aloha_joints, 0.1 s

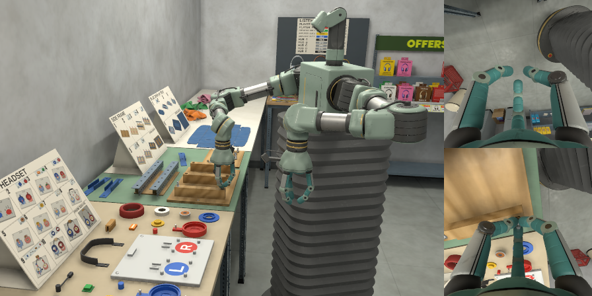R joints 73 21 -94 104 -140 101 119, 432 -50 62, 0 0 -100, -42 91 0, 2, tips 0 -8 145, 8 5 145, -8 5 145. L joints 100 87 -105 131 -125 103 -78, 315 411 187, 0 0 -100, 0 -100 0, 21, tips 0 19 146, 16 -9 147, -16 -9 147. Torso joints 434. Base. Camera 769 1544 702, -20 -94 -29, -98 20 1
[1.751, 1.513, -1.840, 2.280, -2.189, 1.806, -1.368, 0.15, 0.000, 0.019, 0.146, 0.016, -0.009, 0.147, -0.016, -0.009, 0.147, 1.267, 0.373, -1.648, 1.817, -2.438, 1.763, 2.069, 0.02, 0.000, -0.008, 0.145, 0.008, 0.005, 0.145, -0.008, 0.005, 0.145, 0.434, 0.000, 0.000, 0.000]

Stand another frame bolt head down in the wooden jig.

[1.751, 1.512, -1.841, 2.280, -2.189, 1.806, -1.368, 0.15, 0.000, 0.019, 0.147, 0.016, -0.009, 0.147, -0.016, -0.009, 0.147, 1.261, 0.372, -1.657, 1.814, -2.443, 1.744, 2.040, 0.00, 0.000, 0.002, 0.140, -0.002, -0.001, 0.139, 0.002, -0.002, 0.139, 0.434, 0.000, 0.000, 0.000]
